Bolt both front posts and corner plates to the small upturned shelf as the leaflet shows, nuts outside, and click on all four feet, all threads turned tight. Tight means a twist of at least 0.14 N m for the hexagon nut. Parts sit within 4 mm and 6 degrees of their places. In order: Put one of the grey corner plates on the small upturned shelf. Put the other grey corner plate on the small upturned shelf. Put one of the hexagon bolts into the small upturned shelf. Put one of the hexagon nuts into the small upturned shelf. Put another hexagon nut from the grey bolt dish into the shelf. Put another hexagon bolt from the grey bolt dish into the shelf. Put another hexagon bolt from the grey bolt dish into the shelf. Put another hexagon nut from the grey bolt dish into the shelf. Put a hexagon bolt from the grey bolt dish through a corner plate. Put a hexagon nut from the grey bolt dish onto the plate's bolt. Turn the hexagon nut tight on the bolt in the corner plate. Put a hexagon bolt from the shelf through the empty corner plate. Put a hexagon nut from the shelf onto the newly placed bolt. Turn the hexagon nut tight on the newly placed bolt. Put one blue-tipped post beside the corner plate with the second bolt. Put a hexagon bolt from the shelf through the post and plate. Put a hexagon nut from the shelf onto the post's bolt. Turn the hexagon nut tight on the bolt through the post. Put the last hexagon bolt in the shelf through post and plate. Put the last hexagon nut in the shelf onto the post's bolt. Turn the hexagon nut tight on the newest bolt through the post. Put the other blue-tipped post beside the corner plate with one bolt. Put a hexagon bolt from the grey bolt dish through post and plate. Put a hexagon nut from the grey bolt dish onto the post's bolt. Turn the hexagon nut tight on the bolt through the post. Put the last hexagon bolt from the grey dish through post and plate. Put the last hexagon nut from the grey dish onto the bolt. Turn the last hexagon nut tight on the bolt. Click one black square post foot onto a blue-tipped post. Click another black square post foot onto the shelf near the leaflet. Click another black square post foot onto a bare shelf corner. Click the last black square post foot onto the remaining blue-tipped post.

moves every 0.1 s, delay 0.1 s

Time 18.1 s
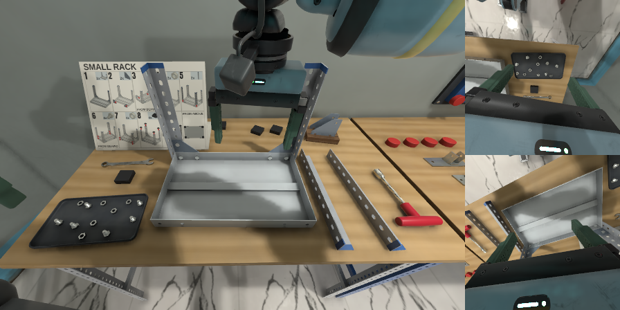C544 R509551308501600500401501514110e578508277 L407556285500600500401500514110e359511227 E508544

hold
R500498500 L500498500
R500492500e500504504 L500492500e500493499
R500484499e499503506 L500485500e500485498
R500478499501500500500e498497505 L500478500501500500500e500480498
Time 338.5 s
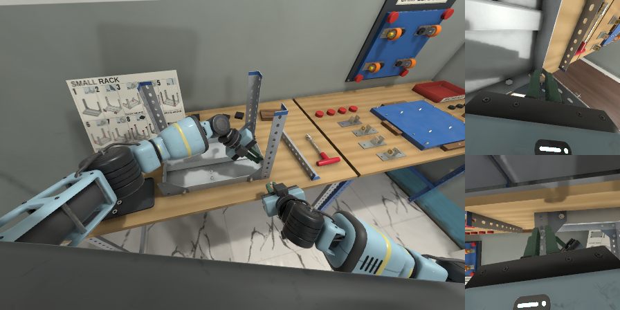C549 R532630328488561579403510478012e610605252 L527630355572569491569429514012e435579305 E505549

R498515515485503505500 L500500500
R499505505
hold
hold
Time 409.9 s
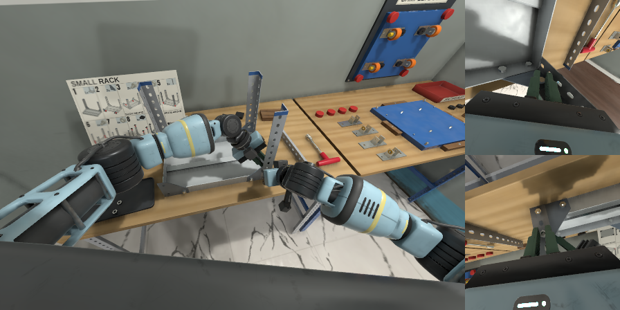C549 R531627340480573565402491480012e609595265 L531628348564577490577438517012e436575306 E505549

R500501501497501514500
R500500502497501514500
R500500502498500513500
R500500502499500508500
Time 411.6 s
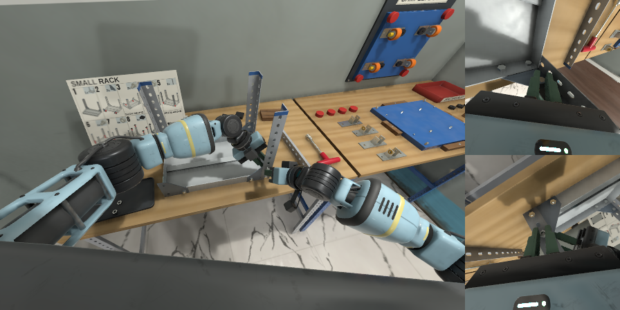C549 R531626339461568562409464481012e615596258 L531628347564576489577438517012e437575306 E505549

R501500501500500500506
R500500501499500500500
R500501500492497498500
R500501499485494497500
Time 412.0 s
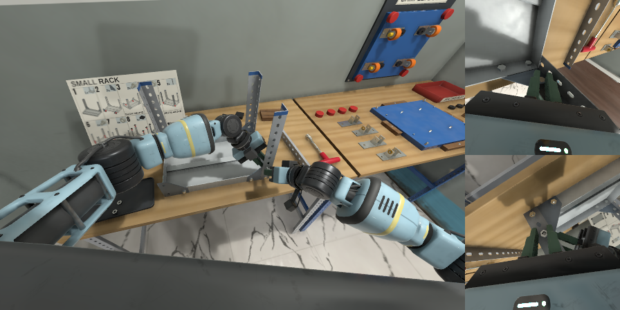C549 R532627340460570560409464482018e614596258 L531628348564576489577438517012e436575306 E505549

R499500499482493497500
R499501498483494497500
R500500498490496498500
R500500499496498499500
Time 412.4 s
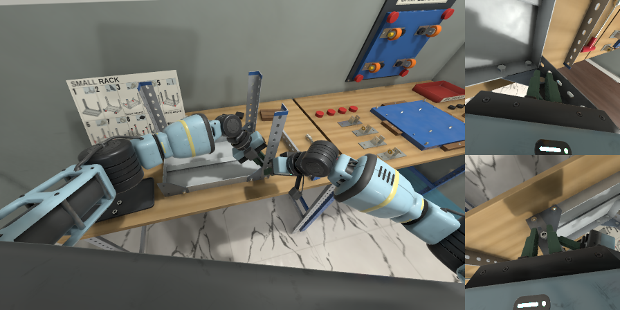C549 R532627339459583538409464482018e613590267 L531628348564576489577438517012e437575306 E505549

hold
hold
R500500502
R499500503500500501482
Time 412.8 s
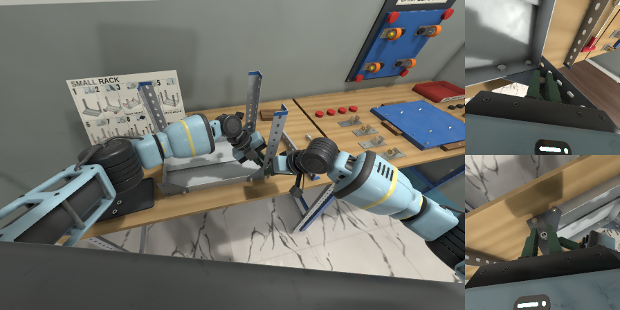C549 R531627339459584536409464481018e612589268 L531628348564576489577438517012e436575306 E505549

R498499502499500508500
R498500500497500516500
R498500499495500523500
R498499499495500524500e509508483
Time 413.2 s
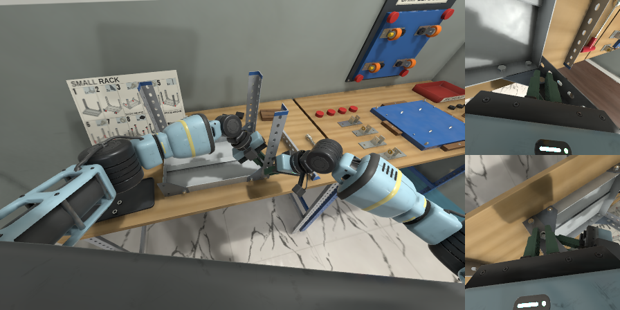C549 R531627340446577534416449482012e613590266 L531628348564576489577438517012e436575306 E505549

R499499500497501516500
R499500500499501503510
R500501500503500484506
R502502500507499467500
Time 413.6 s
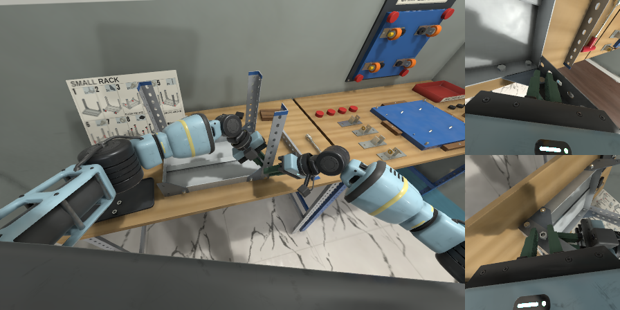C549 R530627339435569531424436485021e615592261 L531628348563577489577438517012e436574306 E505549

R503501501509500454500
R505501502511500448500
R505498503511500450500
R504497501509501457500e457486535
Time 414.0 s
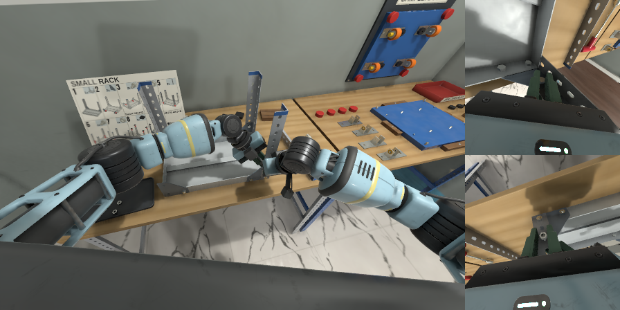C549 R532628340490590543402499479018e606586275 L531628348564576489577438517012e437575306 E505549

R502497500506501474500
hold
R502501500
hold
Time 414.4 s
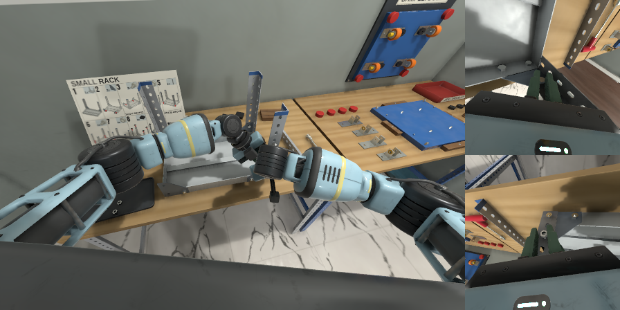C549 R533627340518585549407531481018e595583284 L531628348564576489577438517012e437575306 E505549

hold
hold
hold
R499502499496500516482
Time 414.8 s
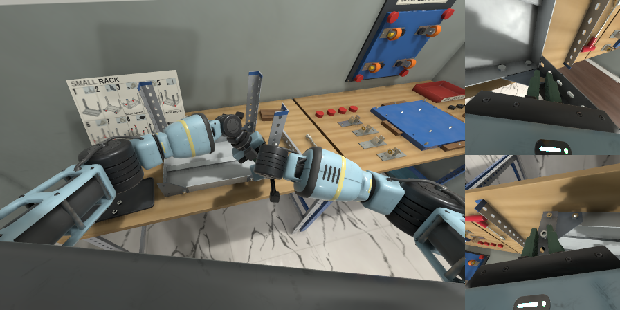C549 R533627340518585549407531481018e595583284 L531628348564576489577438517012e437575306 E505549

R497503499492500534500
R497503498490500546500
R496501498489500552500
R496499498490500550500e532514460
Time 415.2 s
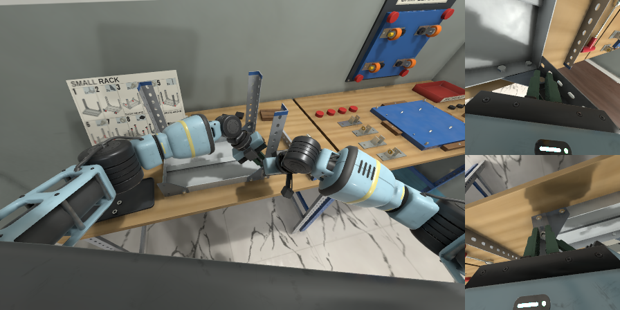C549 R531628340472588539404479480012e606587275 L531628348564576489577438517012e436575306 E505549

R497498499491501543500
R498498500495501525500
R499499500499501506510
R500500500503500485506
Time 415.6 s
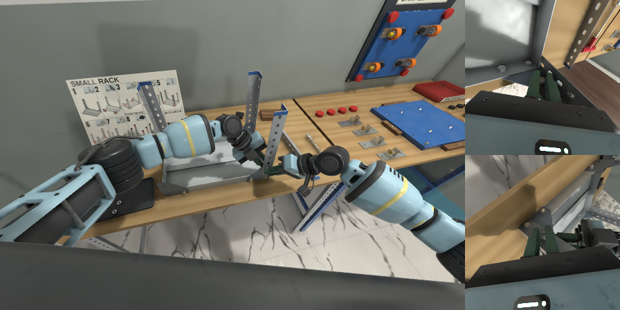C549 R530626339433567531427434484012e615592261 L531628348563577489577438517012e436575306 E505549

R502503500506500467500
R503502501509500454500
R504501502511500448500
R504499502511500450500
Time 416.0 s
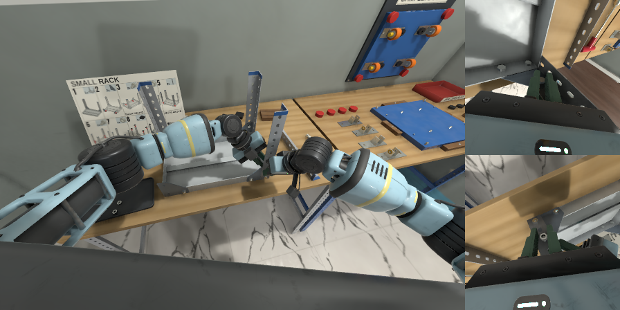C549 R531628339473588539404480480018e611587270 L531628348563576489577438517012e436575306 E505549

R504498501509501457500
R503498500506501474500e472491520
R501499500502500493482
R500501500496500515500
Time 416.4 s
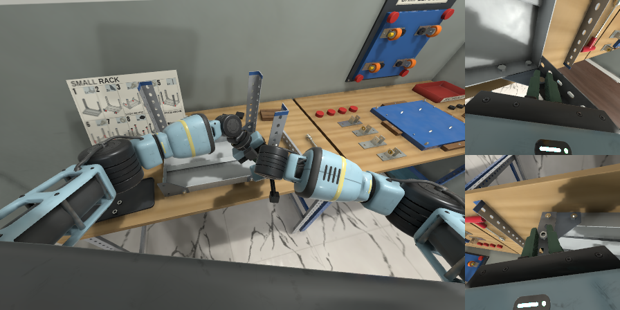C549 R533627340518585549407531481018e595583284 L531628348564576489577438517012e437575306 E505549

R498503498492500532500
R497502498490500545500
R496501498488500552500
R496499498489500551500e533514460
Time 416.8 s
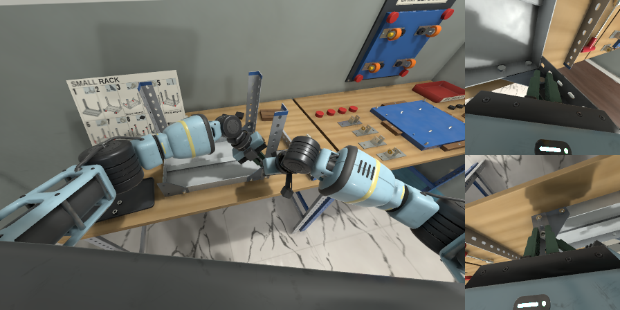C549 R531627340473588539404479480012e606586275 L531629348564576489577438517012e436575306 E505549

R497498499491501543500
R498498499495501525500
R499499499499501506510
R500501499503500485506
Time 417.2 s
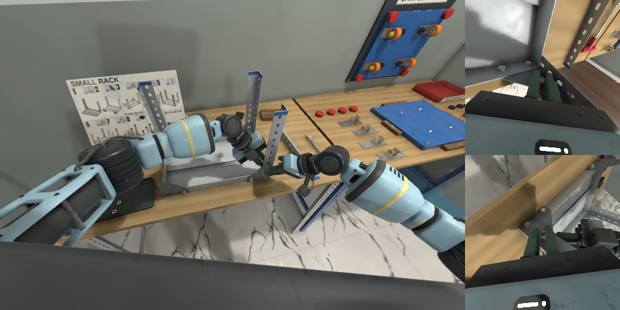C549 R530626339433567531426434485012e615591262 L531628347563577489577439517012e436575306 E505549

R502502500506499468500
R503502501509500455500
R504501502511500448500
R504499502511500450500
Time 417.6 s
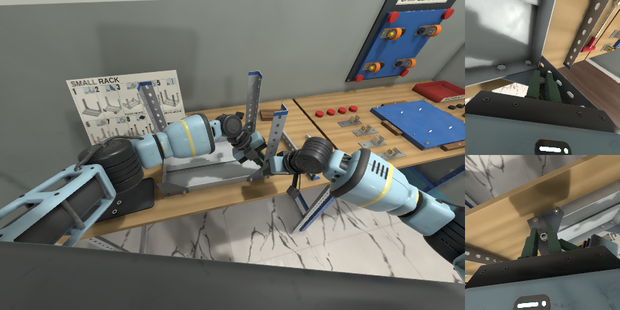C549 R531628339473588539404480480018e611587270 L531628348563577489577438517012e436575306 E505549

R503498502509501457500e456487535
R502499501505501474500
R501499500501500493482
R500501499496500515500
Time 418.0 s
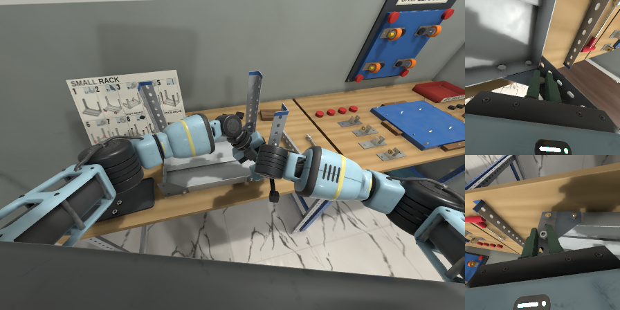C549 R533627340518585549407531481018e595582284 L531628348564576489577438517012e437575306 E505549

R499502499493500533500
R497502498490500546500
R496501497488500552500
R496499498489500550500e533514460
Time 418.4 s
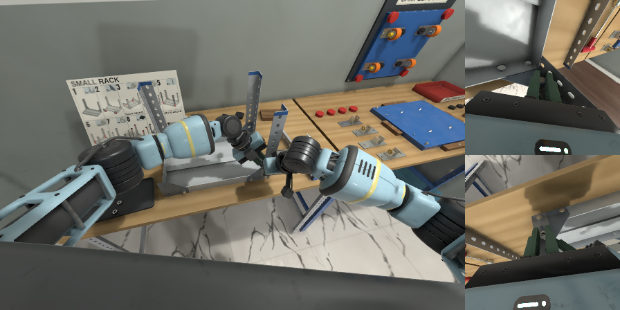C549 R531627340472588539404479480012e607586275 L531629348564576489577438517012e436575306 E505549

R497498498491501543500e520513468
R498498499495501525500
R499499499499501506510
R500501499503500485506
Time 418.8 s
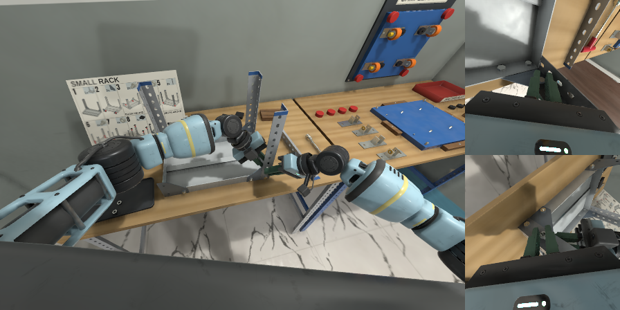C549 R530627340433567531426434485012e616591262 L531628348563577489577438517012e436575306 E505549

R502502499506499468500
R503503500509499455500
R504503500510500448500
R505501501510501450500
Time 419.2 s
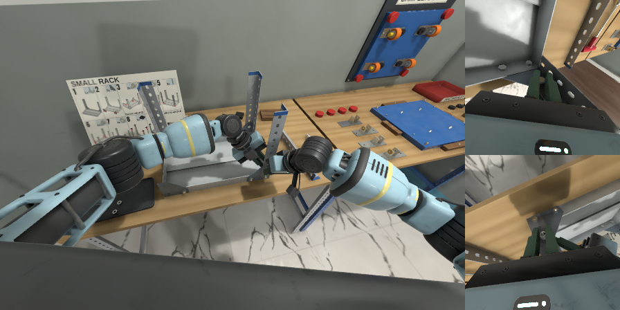C549 R531628340474588539404480480018e611586271 L531628348563577489577439517012e436575306 E505549

R503497502510500458500e457487534
R502497501506500475500
R501498500501500493482
R500501499496500515500
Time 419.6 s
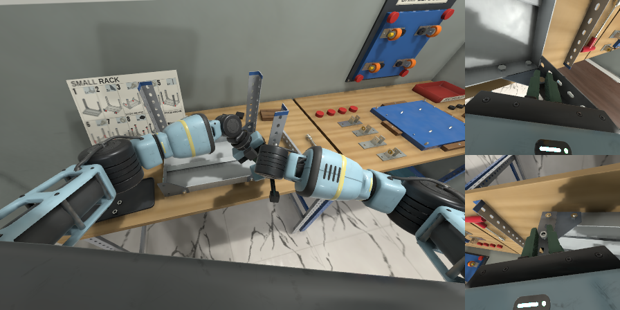C549 R532627340518585549407530481014e595582285 L531628348564576489577438517012e437575306 E505549

R498502499493500533500
R497502498490500546500
R496501498489500552500e543514457
R496499498489500550500
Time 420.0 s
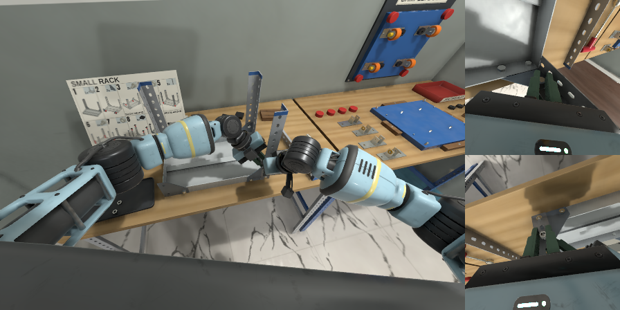C549 R531628340472588539404478480014e607585275 L531629348564576490577438517012e436575306 E505549

R496498499491501542500
R498498500495501525500
R499499500499501507510
R500501500503500485504
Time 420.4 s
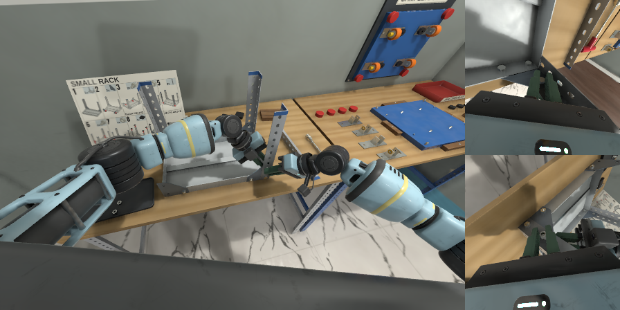C549 R530627340433567531427434485014e616591262 L531628348563577489577438517012e436575306 E505549

R501502500506500467500
R503501501509500454500
R504501502511500448500
R504499502511500450500
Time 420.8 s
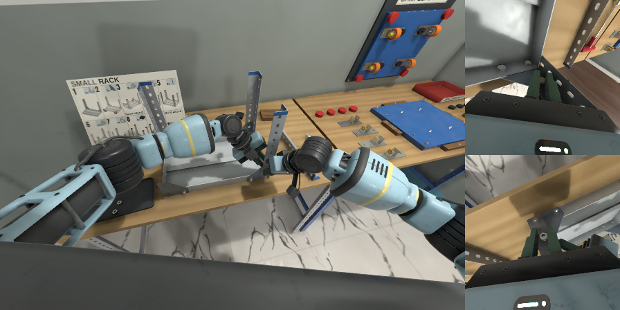C549 R531628340474588539404480480018e611586271 L531628348564576489577438517012e436575306 E505549

R503498501510501458500e456487534
R502498500506501474500
R501499500501500493482
R500501499496500515500
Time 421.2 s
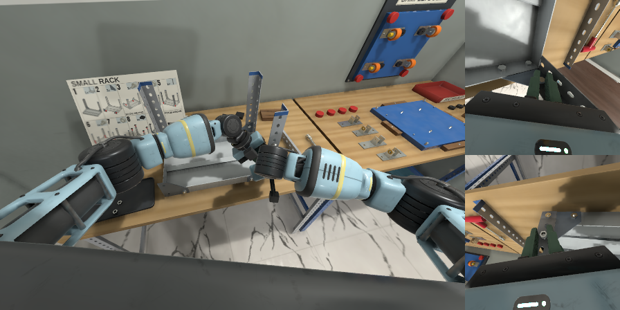C549 R532627340518585549407531482018e595581285 L531628348564576489577438517012e437575306 E505549

R499502499492500532500
R497502498490499546500
R496501498489500553500
R496499498489500550500
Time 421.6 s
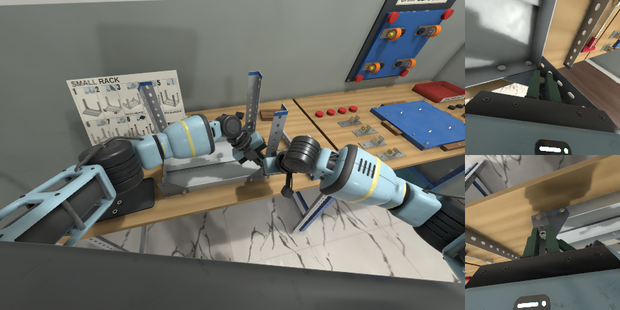C549 R531628340472588539404479480014e607585276 L531629348564576489577438517012e436575306 E505549

R497498499491501542500
R498498500495501525500e510508483
R499499500499501507510
R500501500503500485504
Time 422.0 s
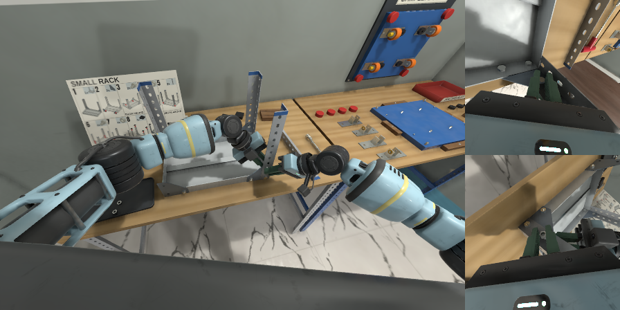C549 R530627340433567531426434484016e616590262 L531628347563577489577438517012e436575306 E505549

R501502500506500468500
R502501501509500455500
R504501501511500448500
R505499502511501450500
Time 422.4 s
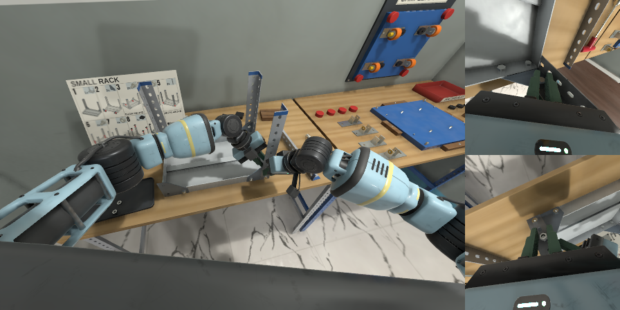C549 R531628339473588539404480480018e611585271 L531628348563576489577438517012e436574306 E505549

R504498502509501457500
R502498501505500474500e471491521
R501499500502500490500
hold
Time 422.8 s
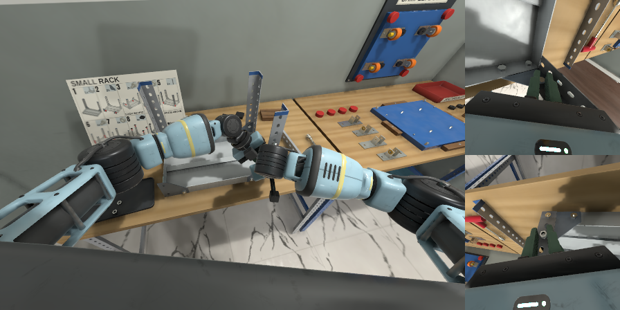C549 R532627340518585549407531481018e595581285 L531628347564576489577438517012e437575306 E505549

hold
hold
R499501499497500513500
R498502499494500527500
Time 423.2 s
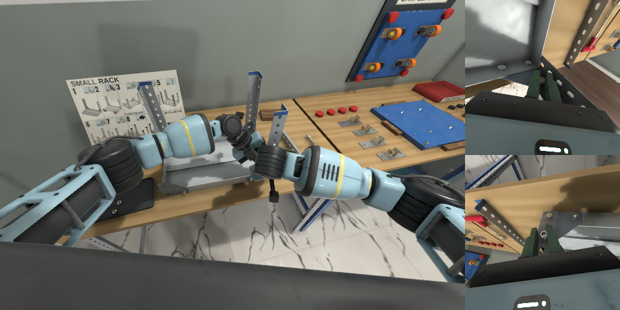C549 R532627340517586549406530481018e595580285 L531628347564576489577438517012e437575306 E505549

R499502499492500536500
R498500499492500538500
R499499500495500525500
R499499500499500511482
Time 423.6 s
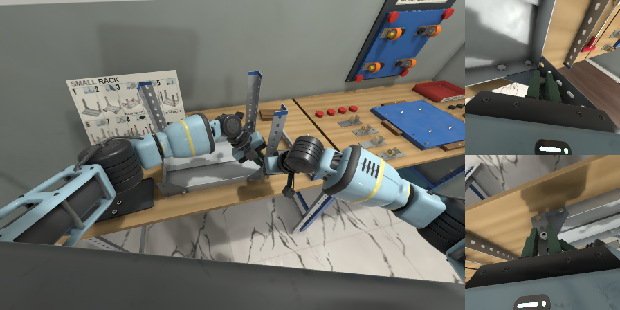C549 R532627340473588539404479481018e608585275 L531628348564576489577438517012e436575306 E505549

R498499500498500513500e511500490
R498500499495500523500
R499500499493500531500
R499499499493500532500
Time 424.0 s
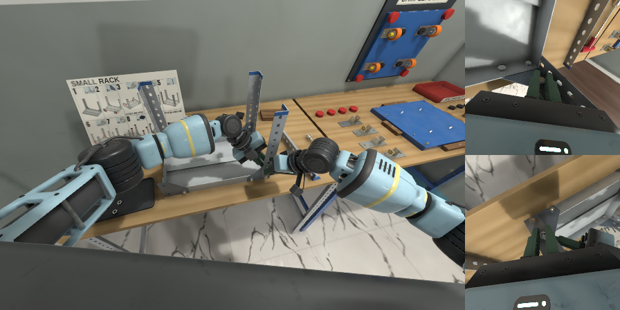C549 R531627339451580535413454482012e614586269 L531628348564576489577438517012e436575306 E505549

R499499500496500521500
R500500500499500505510
R501501500503500484506
R501502500506500467500
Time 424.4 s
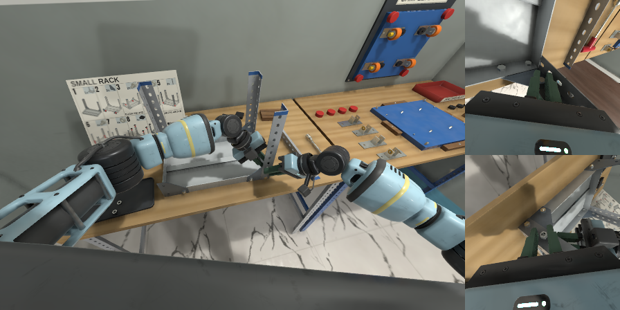C549 R531627339435569531425436484022e617590262 L531628348564576489577438517012e436575306 E505549

R502502501509500454500
R504502502511500447500
R505499502511501450500
R504497501510501458500
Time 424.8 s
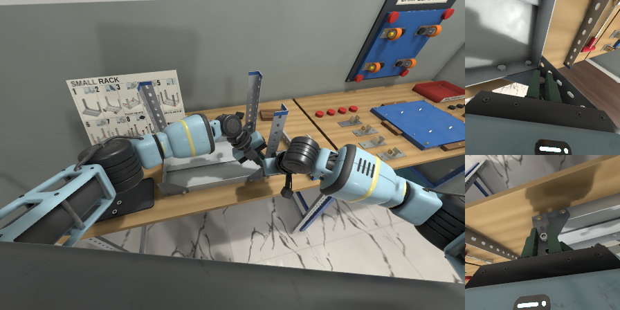C549 R532628340490590543402499479018e607583276 L531628348564576489577438517012e436575306 E505549

R502498500506500474500e471491521
R501499500501500492482
R500501500496500514500
R499502499492500533500
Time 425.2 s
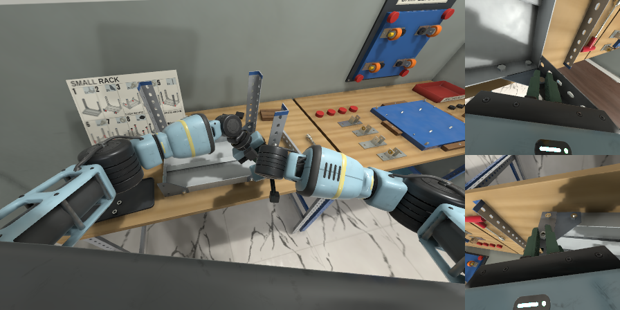C549 R532627340515586548406527481012e596580285 L531628347564576489577438517012e437575306 E505549

R498502498490500546500
R497501498489500552500
R496499498489500549500
R497498498491501542500e520513469
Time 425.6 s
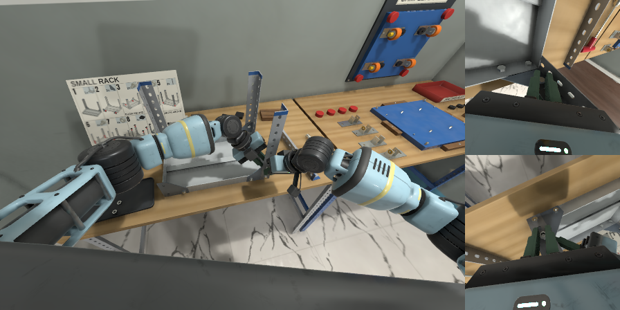C549 R531627340455582535411460480012e612585271 L531628348564576489577438517012e436575306 E505549

R499498499495502526500
R500499500498501508510
R501501499502500487506
R502502500506500469500
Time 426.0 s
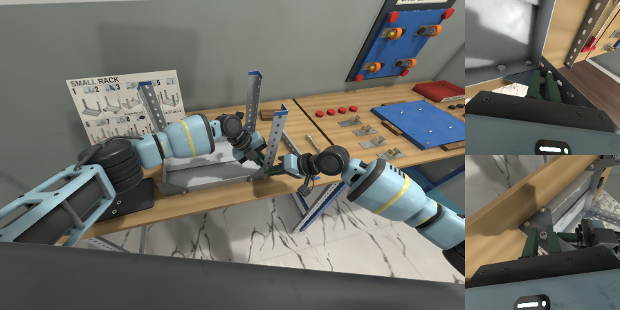C549 R531627339435569531425436484022e617589262 L531628347564576489577438517012e436575306 E505549

R502502501509500455500
R503501502511500448500
R504499502511501450500
R504497501510501456500e454487535
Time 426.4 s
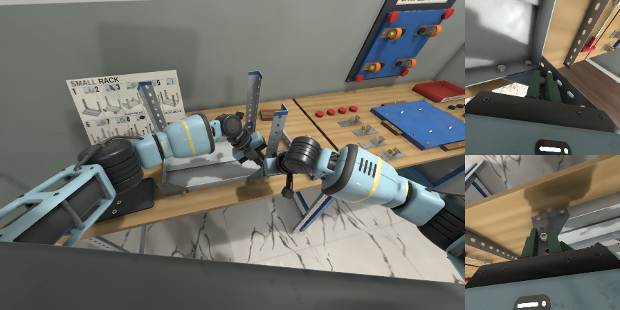C549 R532628340489590542402498479018e608583276 L531628348564576489577438517012e436574306 E505549

R502498501506500472500
R501499500501500491482
R500502499496500513500
R498502499493500531500
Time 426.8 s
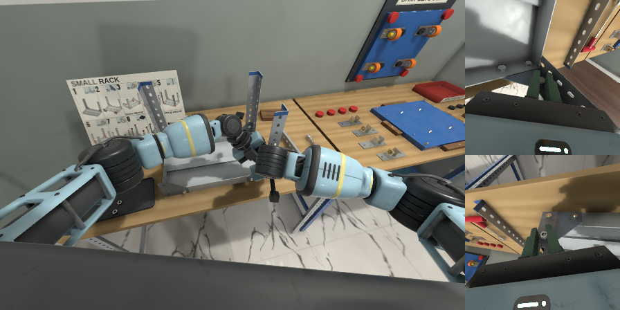C549 R532628340516586548406528481012e595580285 L531628348564576489577438517012e437575306 E505549

R498502498490500545500
R497501498489500552500e546513457
R496499498489500550500
R497498499491501543500
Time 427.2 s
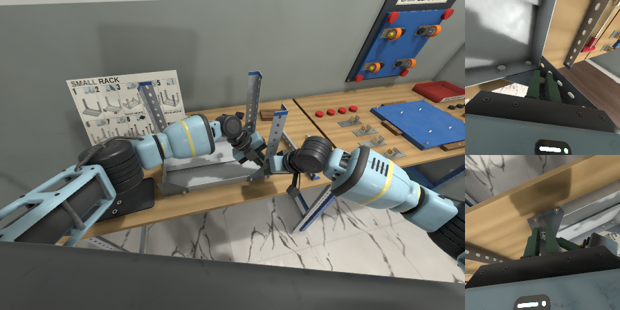C549 R531627340457583536410462481012e612584272 L531629348564576490577438517012e436575306 E505549

R499498500494502528500
R500498500498501510510
R501500500502500489506
R502502500506500470500
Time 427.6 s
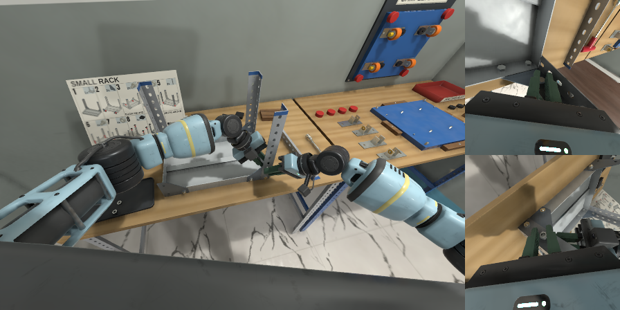C549 R531627340434569531425435484019e617589263 L531628348564576489577438517012e436575306 E505549

R502502501509500456500
R503501502511500448500
R504499502511501449500
R504498502510501455500
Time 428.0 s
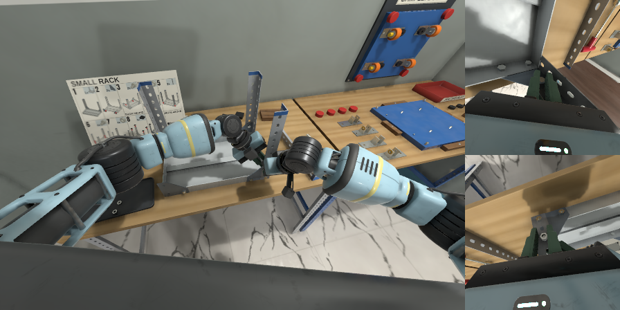C549 R532628340488590542402496479018e608583276 L531628348564576489577438517012e436575306 E505549

R502498501506500471500e468491523
R501499500502500489482
R500501499497500511500
R499502499493500529500
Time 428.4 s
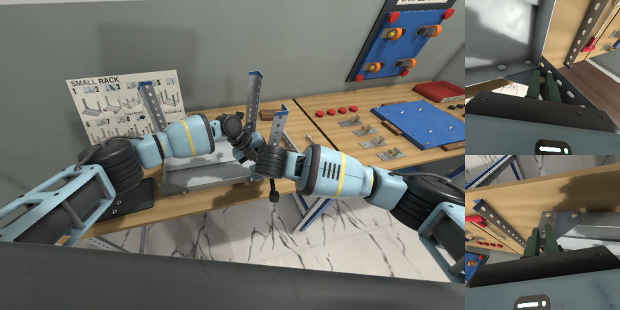C549 R532627340517586548406529481012e595579286 L531628347564576489577438517012e437575306 E505549

R498503498490500544500
R496502497488500552500e546513456
R496500497489500551500e537513458
R497499498490501545500e521519464
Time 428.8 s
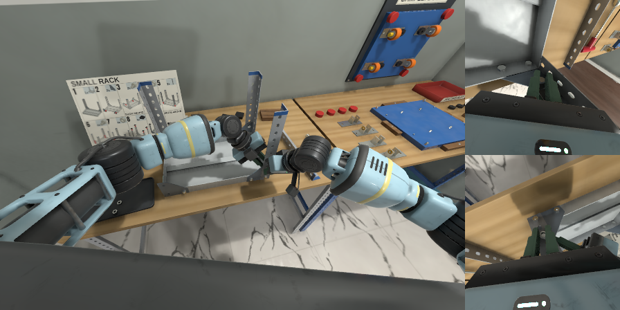C549 R531627340458584536409463481012e611584273 L531629348564576490577438517012e436575306 E505549

R498499499494501529500
R500499499498501510510
R501501499502500489506
R502502499505500471500
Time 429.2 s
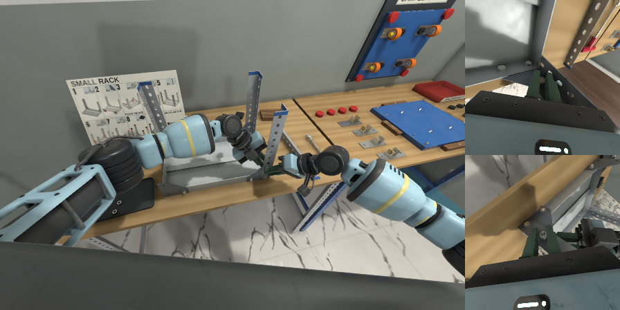C549 R531627340434569531425436484020e617589263 L531628348564576489577438517012e436575306 E505549

R502502501508500457500
R503501502511500448500
R504499502511500449500
R504497502510501455500
